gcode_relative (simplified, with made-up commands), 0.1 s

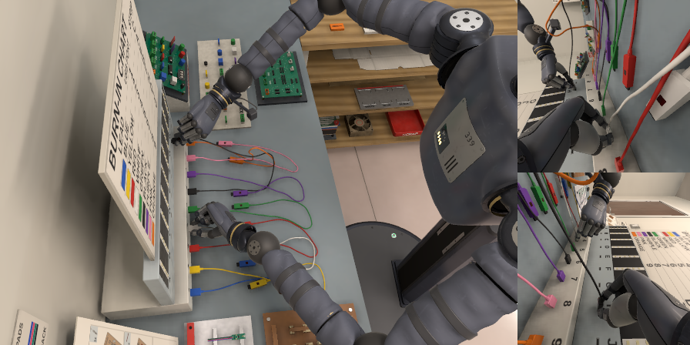R 687 -192 128, 82 14 -55, 4 95 30, 0, tips 8 35 124, 17 55 127, 7 45 63, -10 43 56, -22 42 51. L 642 18 43, 85 2 -53, -7 99 -8, 2, tips 16 -34 125, 17 -58 127, 7 -45 63, -10 -43 56, -22 -42 51. Base. Camera 513 449 992, -3 -53 -85, -100 2 2

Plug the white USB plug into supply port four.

T1 G91 G1 X0.6 Y0.4 Z-0.5
T2 G91 G1 X0.0 Y0.0 Z0.0 A0.0 B0.0 C0.0 S0.0
